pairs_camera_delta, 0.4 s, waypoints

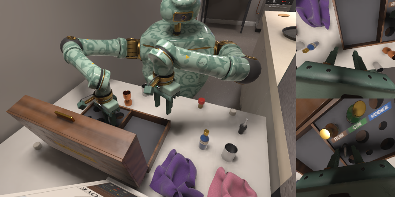R -160 93 713, 4 77 64, -73 -41 55, 37. L 55 32 629, 4 77 64, -67 -45 59, 46. Base. Camera 584, -5 -77 -64

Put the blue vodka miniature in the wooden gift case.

R: position x=-20 y=-49 z=-34 rotation rx=+0.3 ry=-0.3 rz=+0.5 grip=+5 | L: position x=+0 y=+0 z=+0 rotation rx=+0.4 ry=-0.2 rz=-0.1 | base forward=+0 left=+0 turn_left=+0.0
